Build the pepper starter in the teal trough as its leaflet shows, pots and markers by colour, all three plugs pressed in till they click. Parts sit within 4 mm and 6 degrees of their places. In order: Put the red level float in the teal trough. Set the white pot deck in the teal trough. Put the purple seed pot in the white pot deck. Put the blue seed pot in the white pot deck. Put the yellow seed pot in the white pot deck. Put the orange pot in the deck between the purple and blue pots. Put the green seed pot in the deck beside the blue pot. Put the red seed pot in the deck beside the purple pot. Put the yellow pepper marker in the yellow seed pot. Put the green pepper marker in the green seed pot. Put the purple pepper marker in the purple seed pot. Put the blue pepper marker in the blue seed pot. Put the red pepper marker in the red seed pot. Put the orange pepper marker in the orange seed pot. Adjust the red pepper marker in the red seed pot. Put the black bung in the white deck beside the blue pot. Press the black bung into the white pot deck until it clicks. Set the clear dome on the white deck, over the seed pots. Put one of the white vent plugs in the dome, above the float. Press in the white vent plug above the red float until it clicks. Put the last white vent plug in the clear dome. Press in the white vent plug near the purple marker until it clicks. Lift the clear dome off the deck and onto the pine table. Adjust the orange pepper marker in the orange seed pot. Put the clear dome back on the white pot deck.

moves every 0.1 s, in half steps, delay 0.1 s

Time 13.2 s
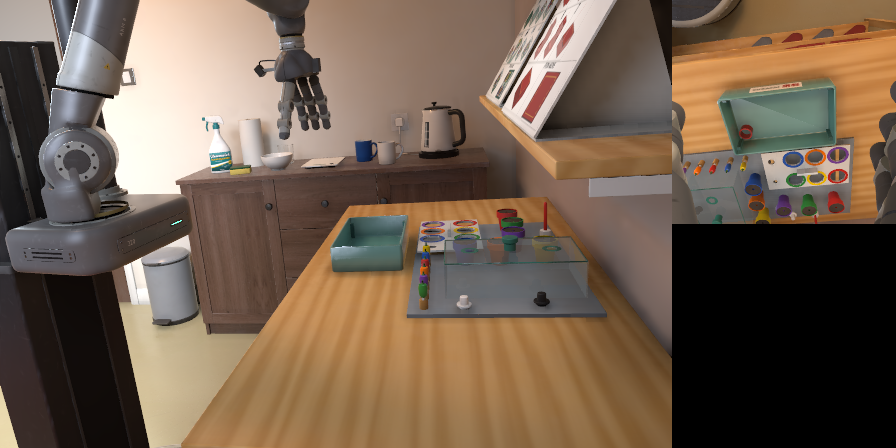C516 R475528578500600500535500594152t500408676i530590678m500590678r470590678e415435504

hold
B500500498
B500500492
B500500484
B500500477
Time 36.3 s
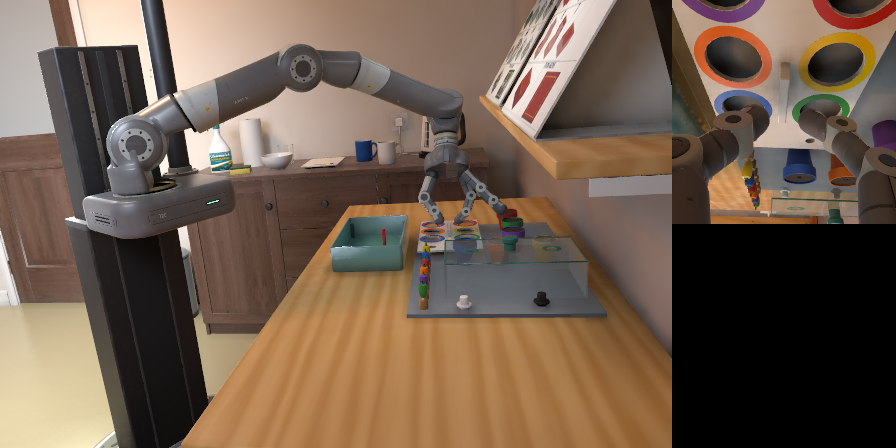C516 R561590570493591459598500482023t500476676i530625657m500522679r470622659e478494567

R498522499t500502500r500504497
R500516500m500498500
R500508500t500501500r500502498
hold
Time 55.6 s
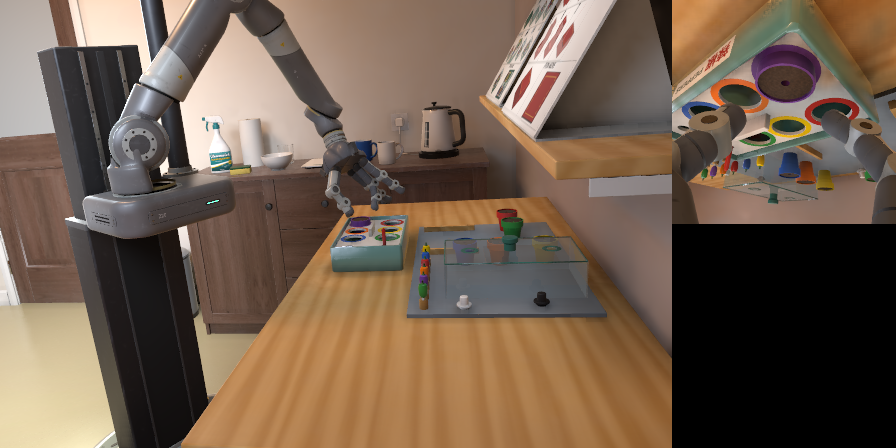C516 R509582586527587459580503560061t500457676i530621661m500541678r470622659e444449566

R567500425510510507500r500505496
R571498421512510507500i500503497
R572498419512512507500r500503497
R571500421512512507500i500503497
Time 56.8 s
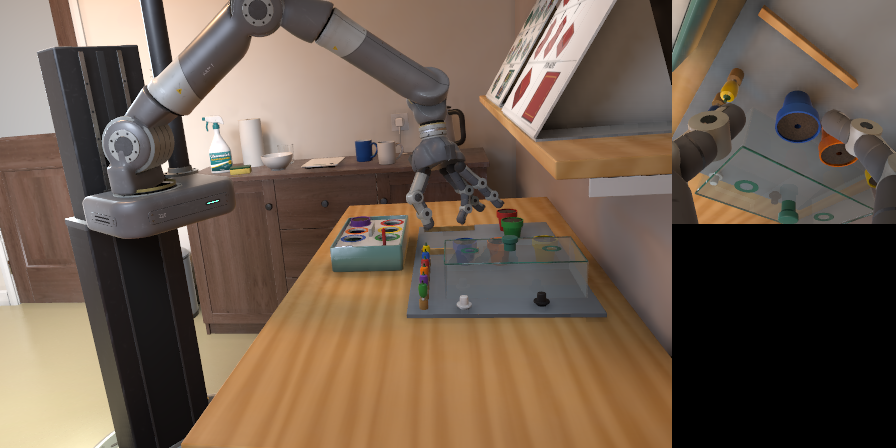C516 R554581535505598480592503539061t500457676i530618663m500541678r470625657e466466533

R526518472503502500500
R513516487i500508493
Ri500503497
hold
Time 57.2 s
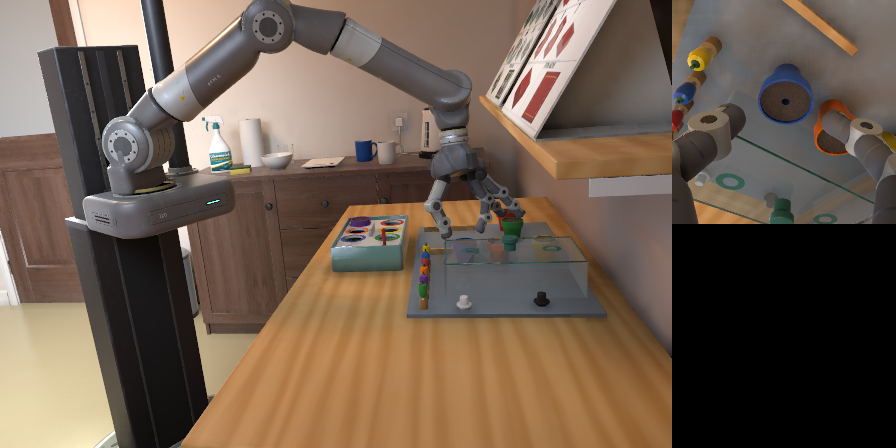C516 R561585528504598483593503537061t500457676i530625657m500541678r470625657e470473529

R498500499500500500500
hold
R500500500
R499502502
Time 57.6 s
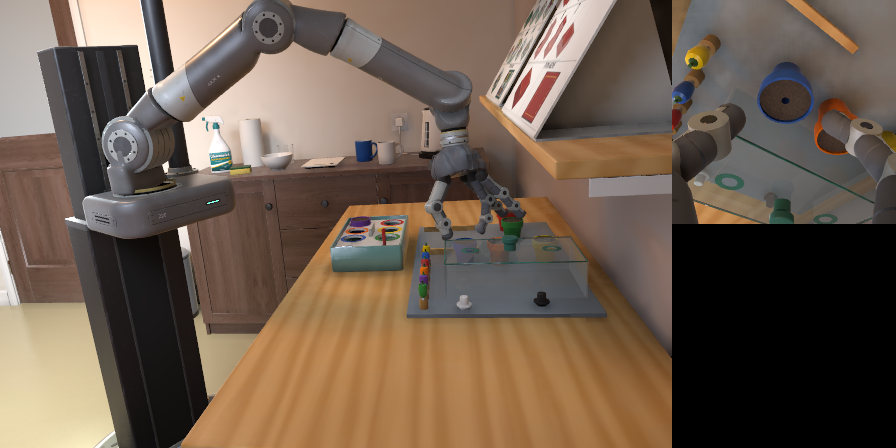C516 R561585528504598483593503537061t500457676i530625657m500541678r470625657e470473529

R499510502
R499518502
R500524500
R498522499t500502500i500499501m500496500r500499501
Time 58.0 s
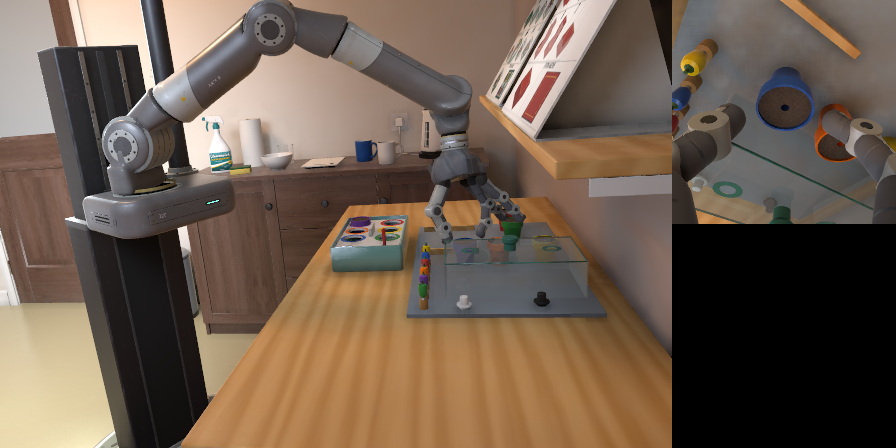C516 R561588528504598483593503537061t500457676i530625657m500541678r470625657e471474529

R498518499t500504500i500494505m500494499r500494505
R500514500t500502500i500499500m500497500r500500501
R500506500i500501499m500501500r500502499
hold
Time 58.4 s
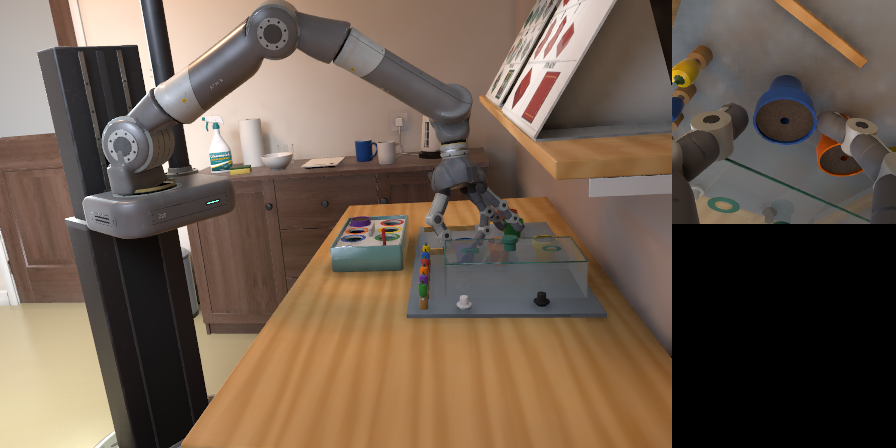C516 R561592528503598483593503537055t500459676i530621659m500537678r470622659e472476529

hold
Rt500505500m500495500
Rm500495500
Rt500505500m500495500
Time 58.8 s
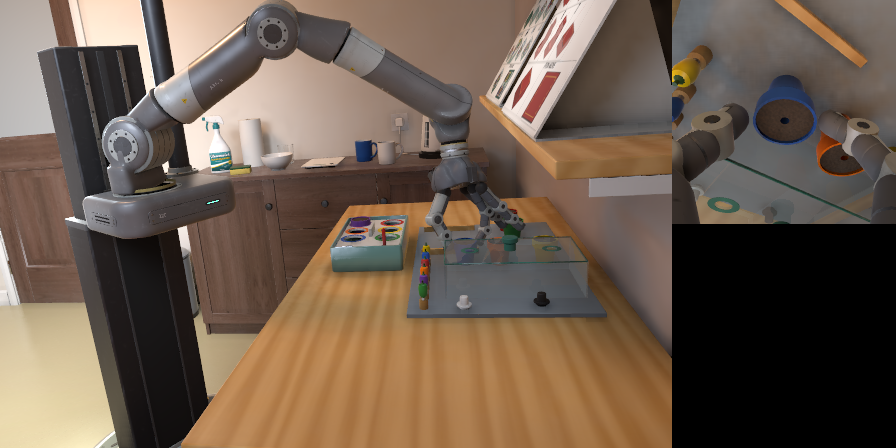C516 R560592528504598483593503537053t500460676i530624657m500537678r470624658e472476529

Rt500505500m500495500
Rt500502499i500499501m500496499r500501499
Rt500503499i500494505m500495499r500497502
Rt500504499i500493506m500494498r500495504
Ri500492506m500494499r500495504
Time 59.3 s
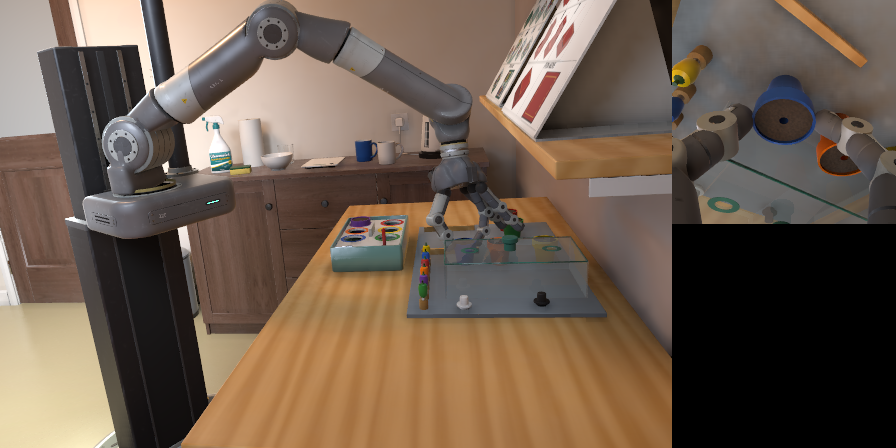C516 R560592528504598483593503537047t500464676i530621660m500534678r470620661e472476529

Ri500492506
Ri500492506r500501499
hold
R500492500i500495503m500495499r500502498
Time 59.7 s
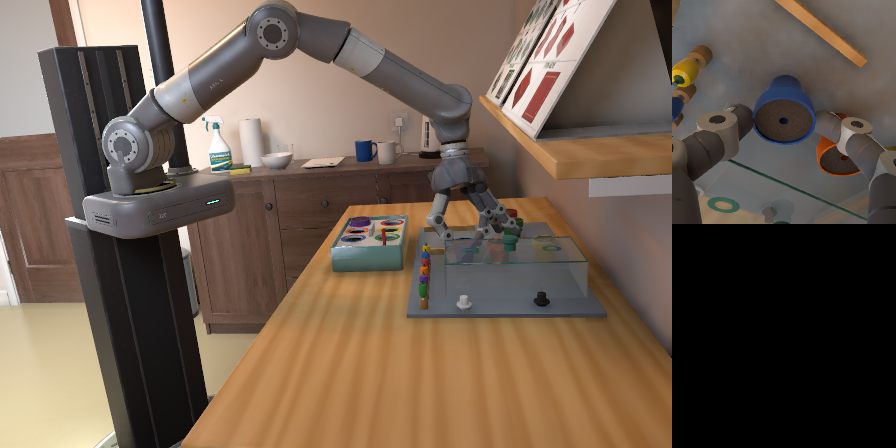C516 R560592528504598483593503537046t500464676i530612667m500533678r470613667e472476529

R500480500
R491464506
R476450512500496500500i500501500r500505496e474460495
R456442522500492500500t500503500
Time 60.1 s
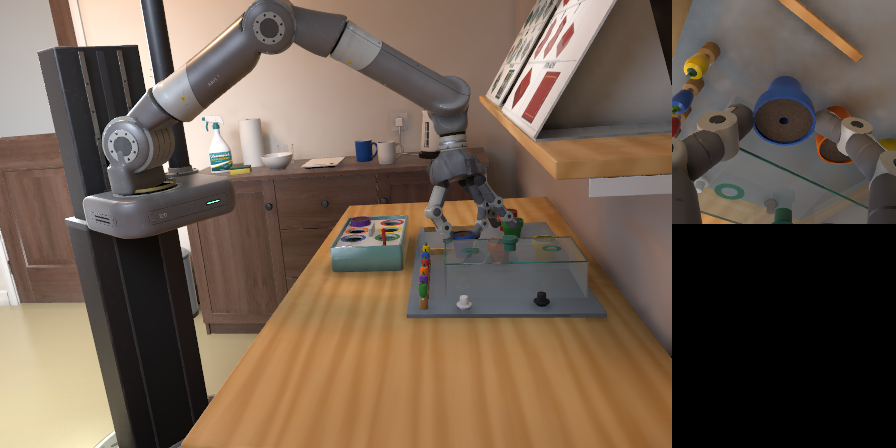C516 R559586529504598483593503537046t500464676i530608669m500533678r470610669e470473529

R434446530500488500500
R420458539500484503500
R412468543500482503500i500500499r500506496
R410478545499480502500
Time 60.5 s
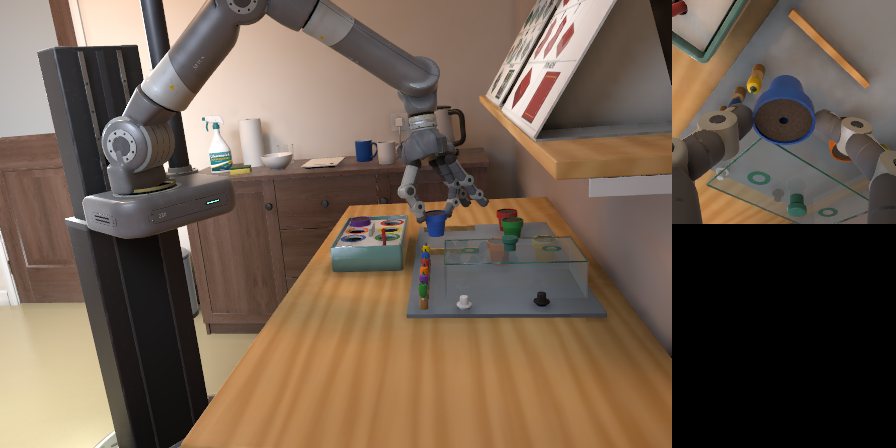C516 R544575536506598483588503547047t500464676i530610669m500533678r470611668e459459529

R408482545499480502500
R408486548502480501500
R408488545502480501500
R408492545500482503500
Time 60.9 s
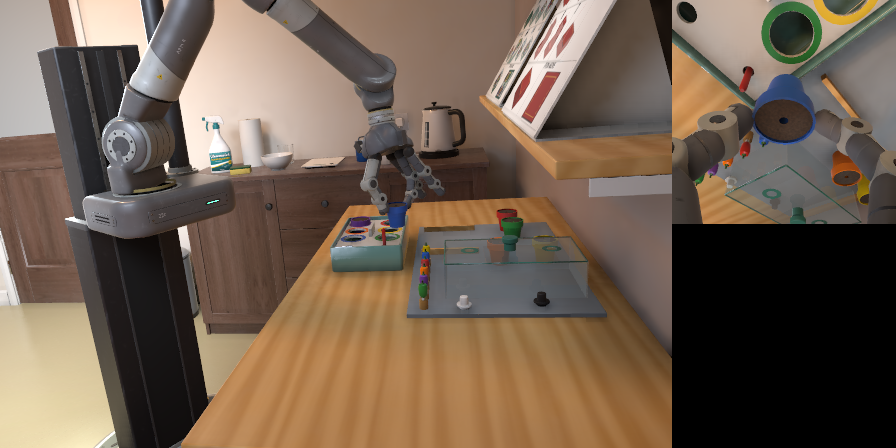C516 R524572546509598484580502560046t500464676i530610668m500533678r470614666e444446532

R408498545500484503500
R418510541500484503500
R434526533500488503500
R457534523502494501500
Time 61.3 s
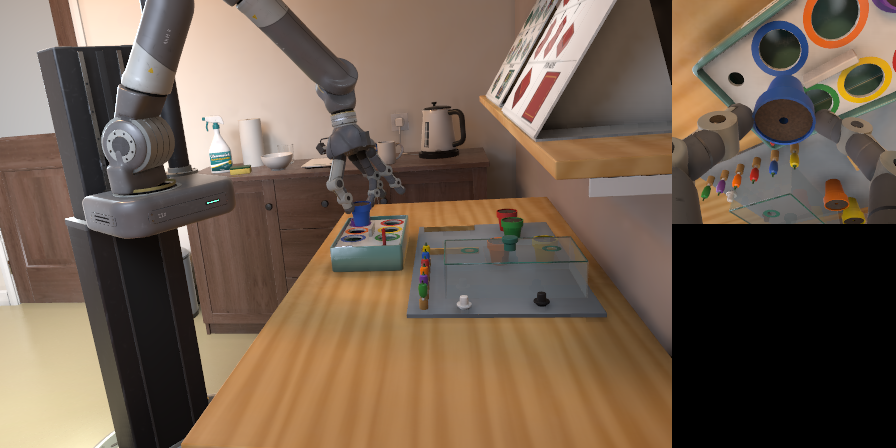C516 R505573556511598485571503570046t500464676i530610668m500533678r470614666e431438537

R480532510
R493522502
hold
R500502500
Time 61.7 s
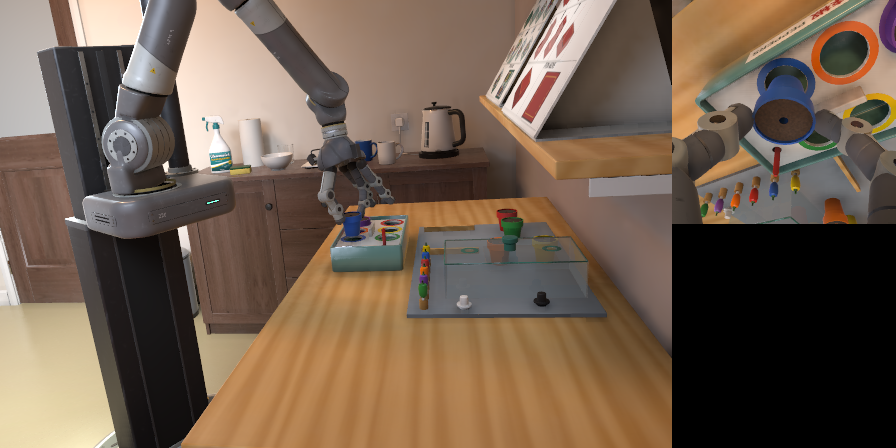C516 R500579558510598486570503571046t500464676i530610668m500533678r470614666e432438538

R500500500
hold
R500504500
R500514500
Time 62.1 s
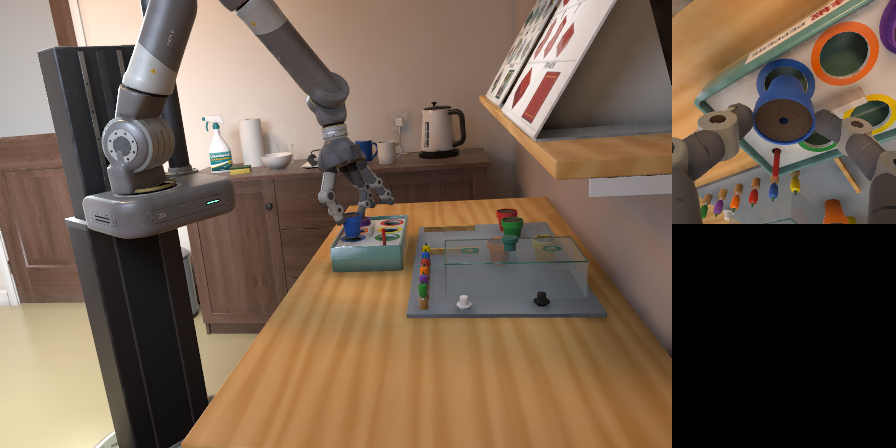C516 R500579558510598486570503571046t500464676i530610668m500533678r470614666e433439538

R501526498
R501536498
R500536500
R498528499
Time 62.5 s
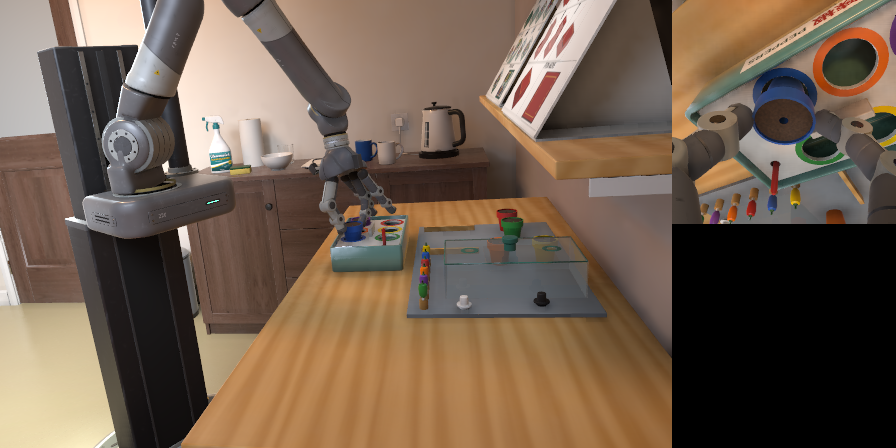C516 R501585558510598486570503571046t500464676i530610668m500533678r470614666e437441538

R498518499
R500508500
hold
hold
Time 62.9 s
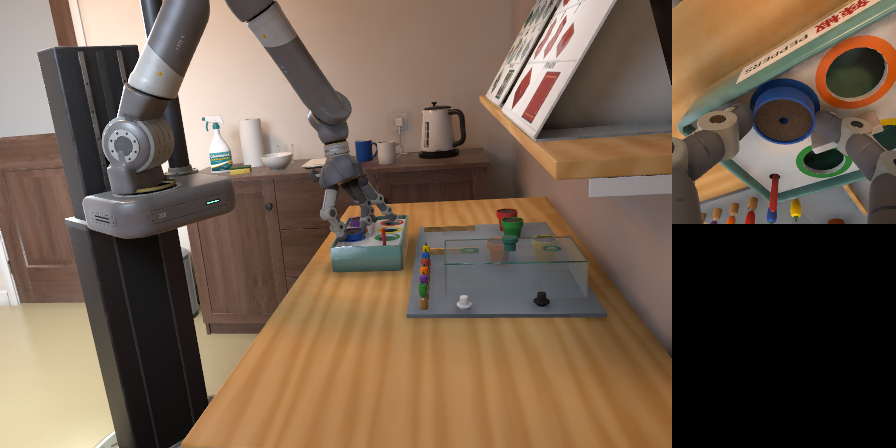C516 R501589558510598486570503571046t500464676i530610668m500533678r470614666e440443538

hold
Rt500502500m500498500r500501499
Rt500499500m500499500r500501500
Rt500498500m500501500
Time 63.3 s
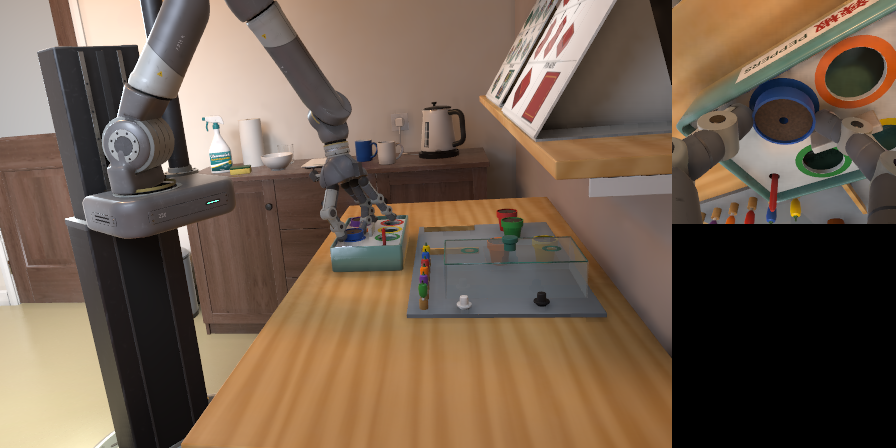C516 R501589558510598486570503571047t500463676i530610668m500534678r470614666e440443538

Rt500497500m500503500r500501499
Rt500497500m500504500
hold
Rt500498500r500499501
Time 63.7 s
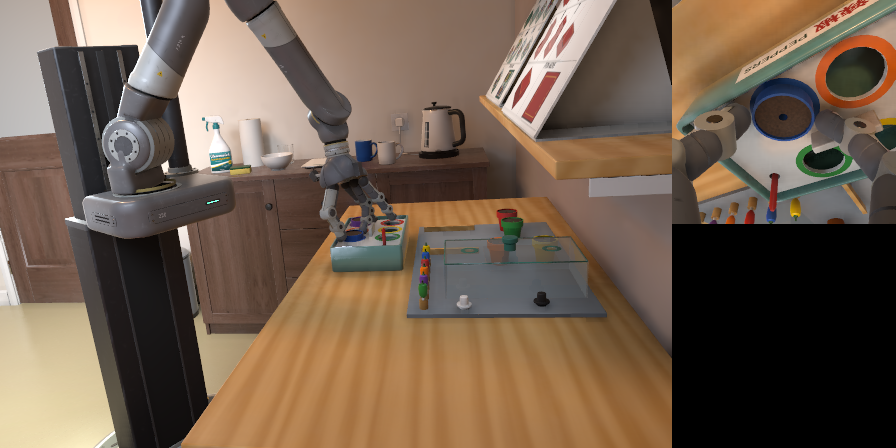C516 R501589558510598486570503571053t500460676i530610668m500537678r470614666e440443538

hold
Rr500499501
Rr500501500
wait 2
R500488500
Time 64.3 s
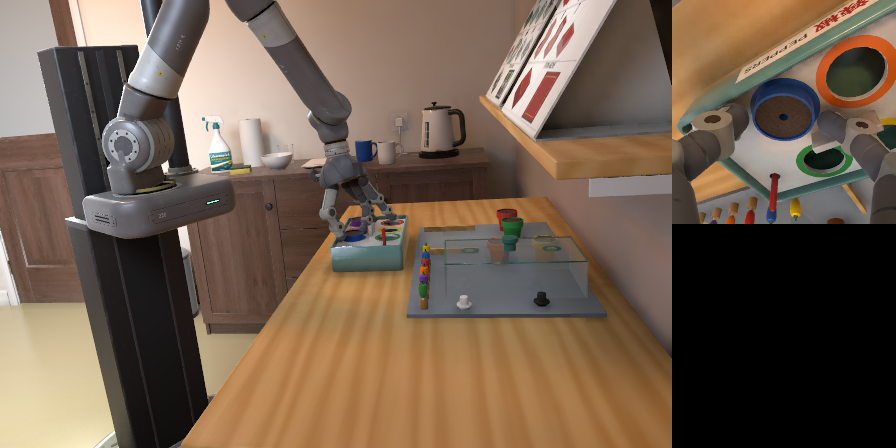C516 R501589558510598486570503571055t500459676i530610668m500538678r470614666e440443538

R500476500t500496500i500503498m500504500r500502498
R501464498i500509494r500506495
R508458496498500499500t500497500i500510493
R531458489495500496500i500509493r500506496
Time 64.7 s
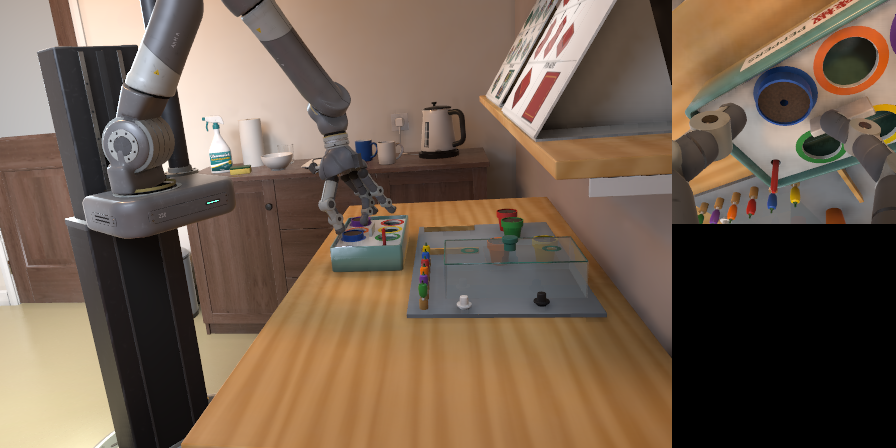C516 R501583558511598486570503571060t500457676i530615664m500541678r470614666e437441538

R559464479492502494500i500507495r500505496
R577476471492502491500i500505496r500505495
R588488467489502489500r500506494
R594494466487504487500
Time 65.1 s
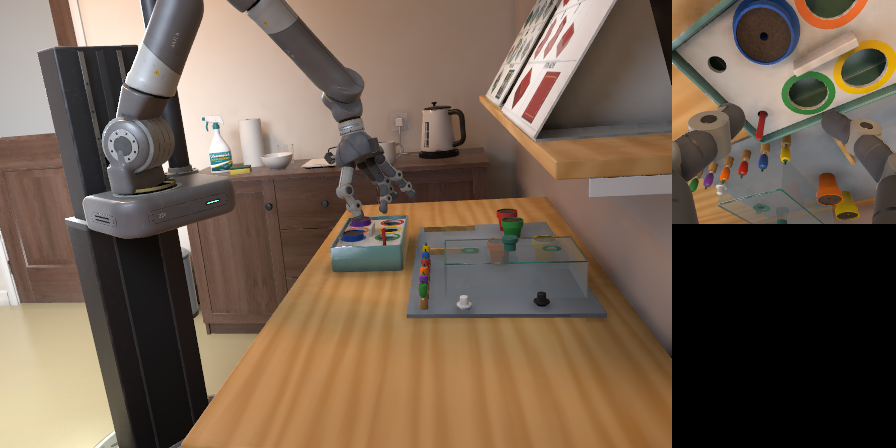C516 R515576552516597480571503570062t500456676i530624658m500541678r470620661e437441538

R594500469485504486500i500504497r500504497
R593502468485502483500
R594502466483502482500i500503497
R594502466482504484500
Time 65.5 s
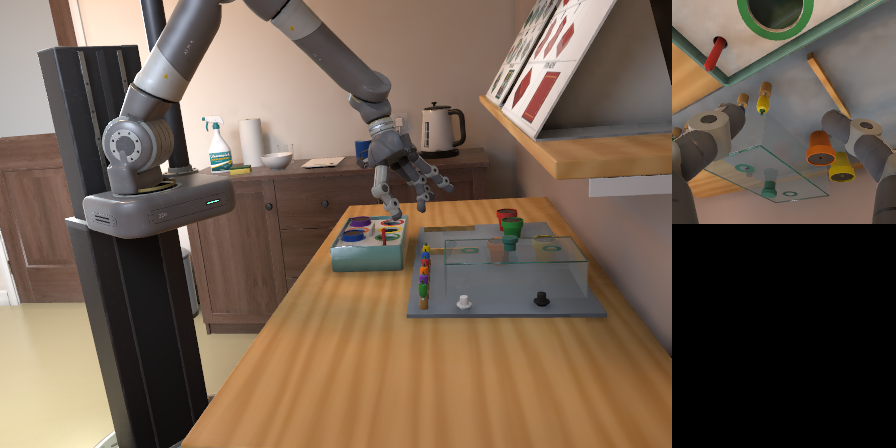C516 R536576545524592470573503568062t500456676i530624657m500541678r470625656e447447540

R594504469482504484500e548542516
R594504469483502482500
R594502466483502482500
R594502469482502484500
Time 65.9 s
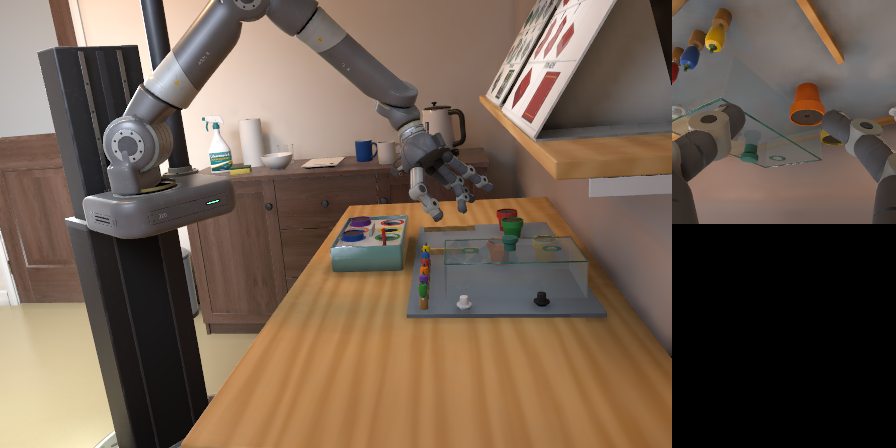C516 R557576537533584458576503565062t500456676i530625657m500541678r470625657e458457544

R594504469482502484500
R596504467482502484500
R596504467484502485500
R594510469485502486500
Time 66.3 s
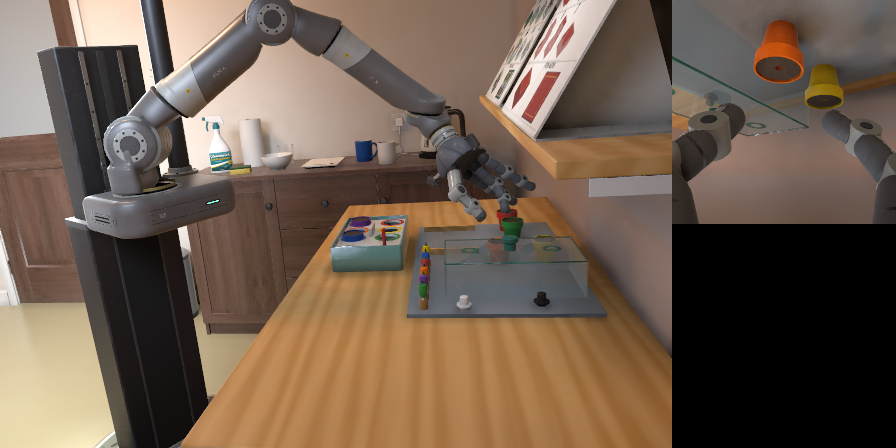C516 R581577528540573445578503562062t500456676i530625657m500541678r470625657e471473550

R590516468485502486500
R576526473487500490500
R559534479490500493500
R537534488
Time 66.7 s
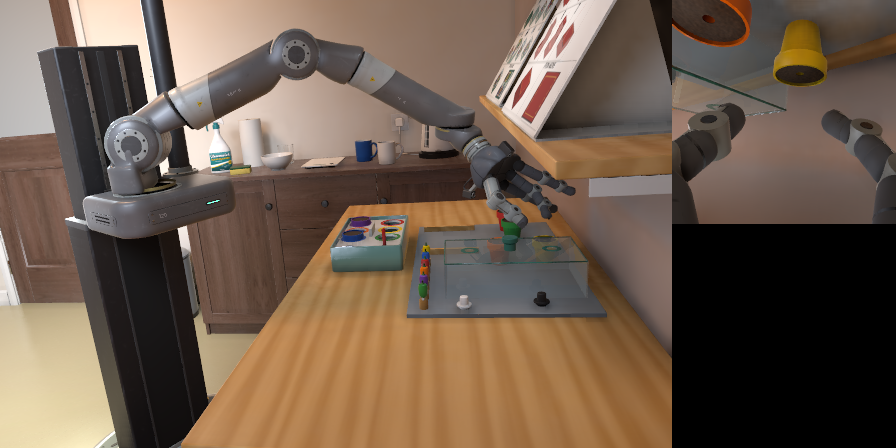C516 R597581522543566439580504560062t500456676i530625657m500541678r470625657e479488552

R516528495498498496500
R506516499
hold
hold
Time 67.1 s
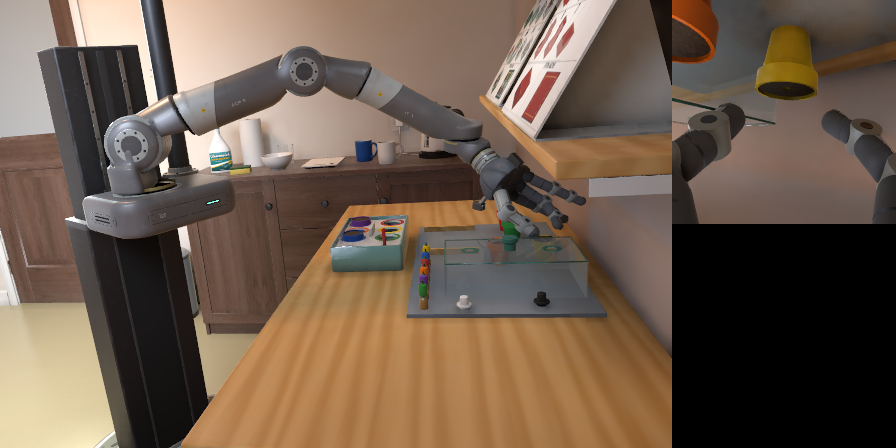C516 R600586521545564438580503561062t500456676i530625657m500541678r470625657e482497552

hold
R497506500
R497514500
R497522500
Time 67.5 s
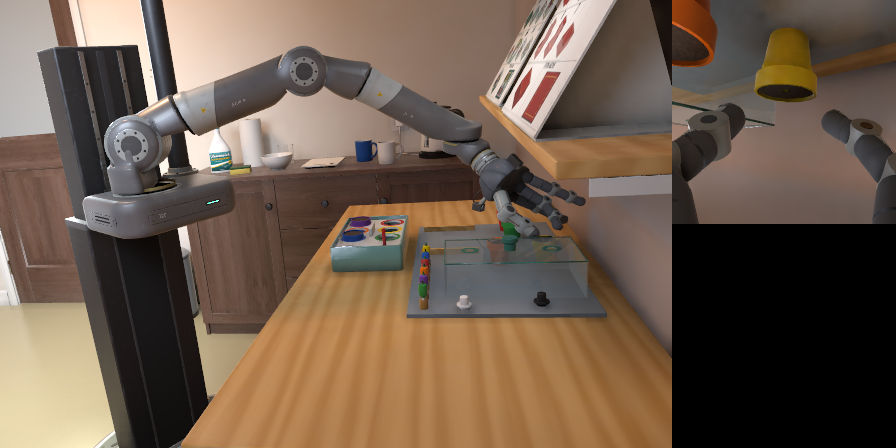C516 R600587521545564438579503561062t500456676i530625657m500541678r470625657e482497552

R498526499t500501500m500499500
R500522500t500504499i500497503m500494499r500498502
R500516500i500493506r500495504
R500508500t500504499i500493506m500495499r500493506
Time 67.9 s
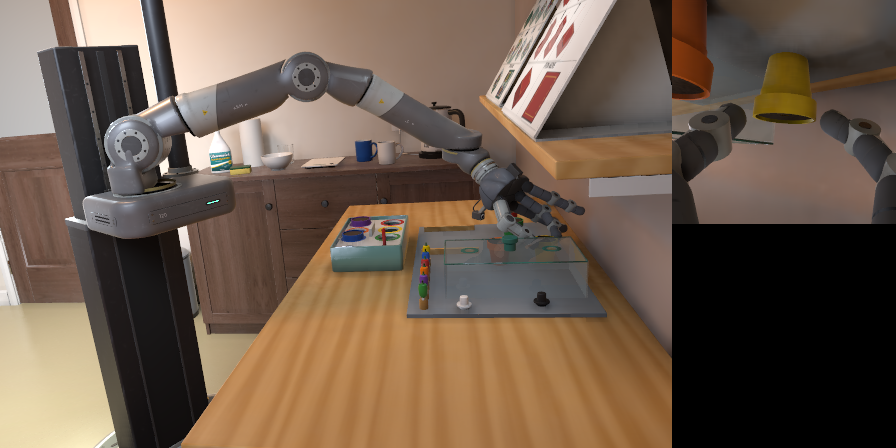C516 R600592521545564438579503561055t500459676i530622659m500537677r470623659e483500553

Rt500499500i500502498m500502500r500502498
Rm500503501
Rt500503501m500497501
hold
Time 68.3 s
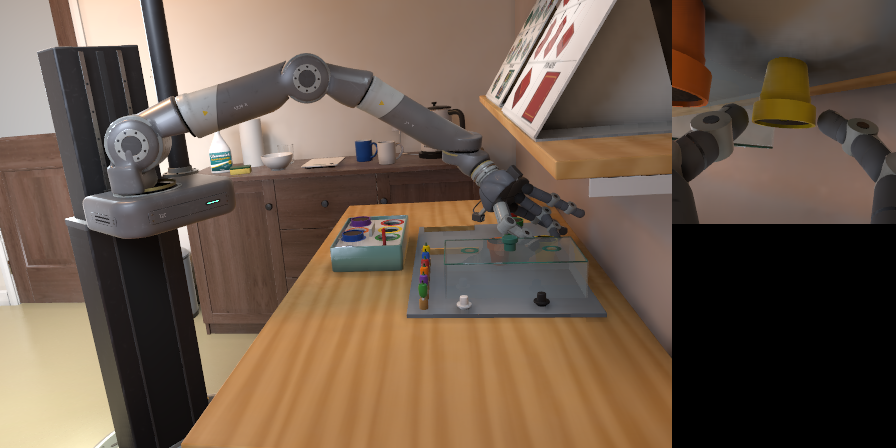C516 R600592521545564438579503561056t500459675i530623658m500538678r470623658e483501553

Rt500505500
Rt500505500m500496500
Rt500502499m500497499
Rt500503499i500496504m500494498r500495504
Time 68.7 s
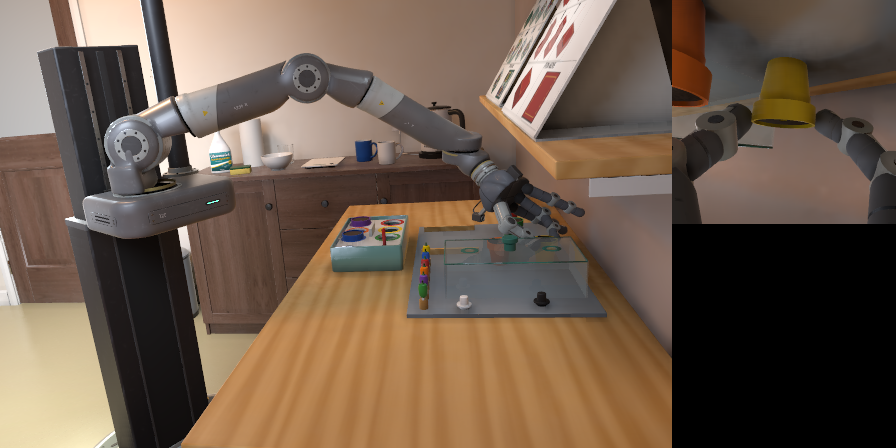C516 R600592521545564438579503561048t500463676i530624657m500534678r470625657e483501553

Ri500493506r500493506
Rt500504499i500493506m500494499r500493506
Ri500495504r500492506
Ri500495504r500493505
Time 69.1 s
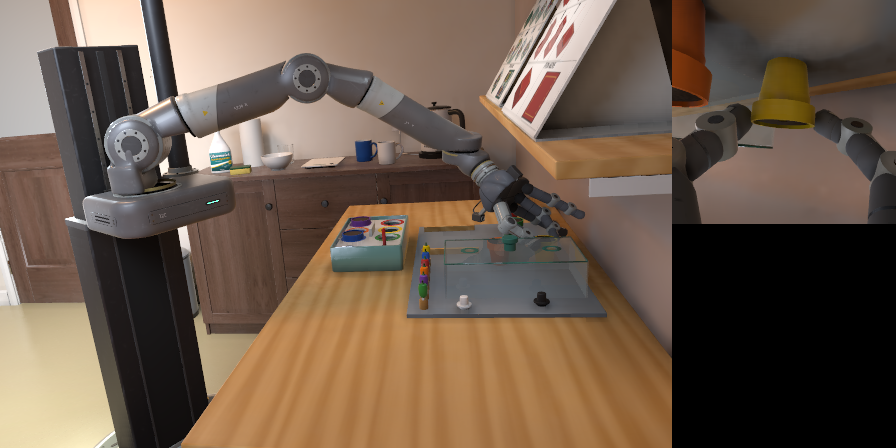C516 R600593521545564438579503561047t500463676i530618663m500533678r470618663e483501553

Ri500495503r500494504
R498496499i500496503r500494504
R500486500
R499470502t500503500i500496502m500495499
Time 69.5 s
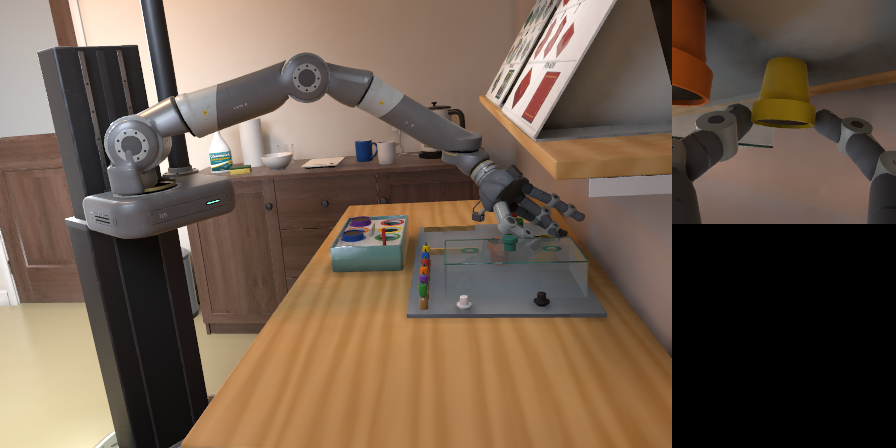C516 R600592521545564438579503561047t500463676i530613666m500533678r470610668e483500553

R491450506i500498501r500499500
R479438511
R452446529i500499500r500501499e470426510
R426464547i500499500e461418518
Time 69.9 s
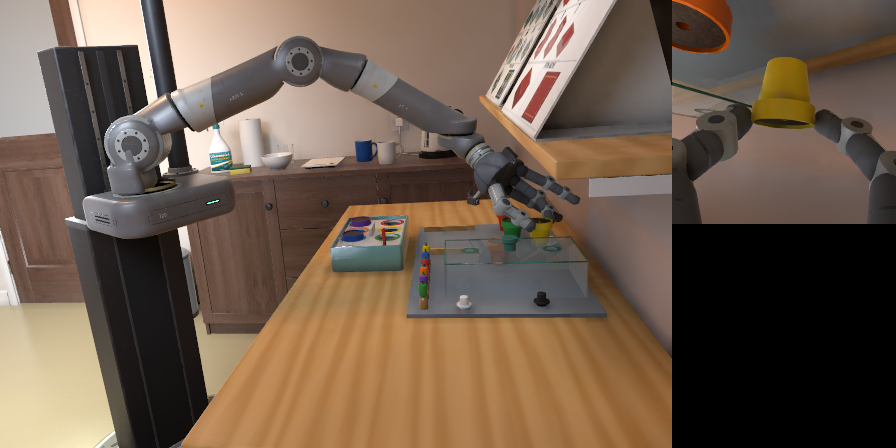C516 R597581523546564438579503561047t500463676i530610668m500533678r470608669e480492553

R415480556
R411492557
R411500557
R411502557
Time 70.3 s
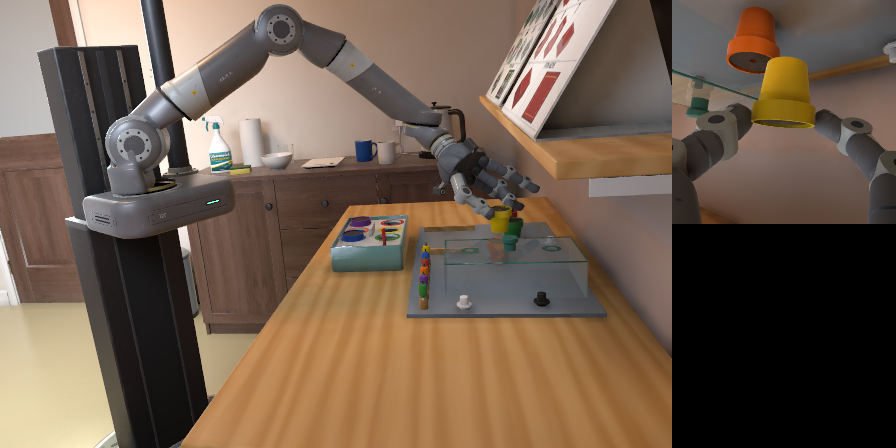C516 R578577536546564439579502561047t500463676i530609668m500533678r470609668e471475559

R409502556
R414502553499504502500
R434502543499518502500
R456502534500532500500
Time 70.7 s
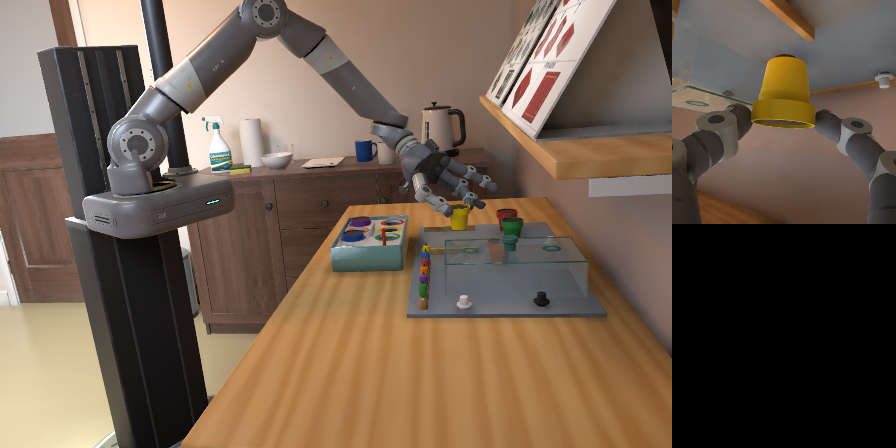C516 R559577548545564437580503560047t500463676i530609668m500533678r470609668e462465566

R469504527502538501500
R473504522500538503500
R475502519499538502500
R478502519499538502500
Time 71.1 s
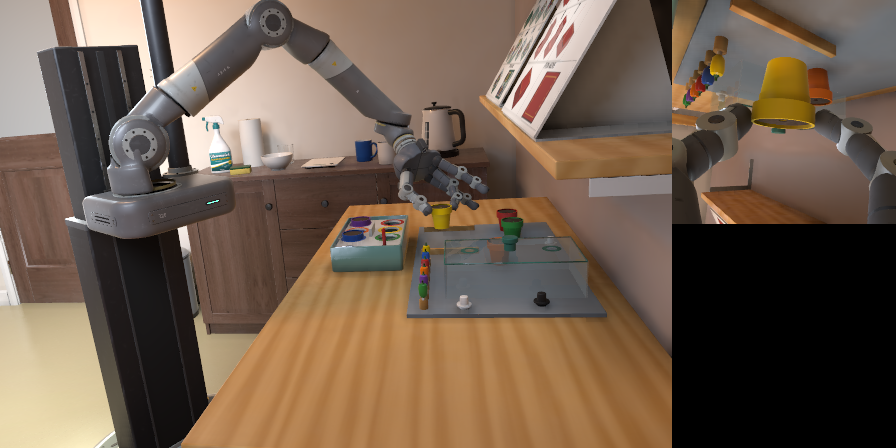C516 R551578553523564427595503532047t500463676i530609668m500533678r470609668e464472574

R479502517500536500500
R482500514500536500500
R482500514500536500500
R481500515500536500500
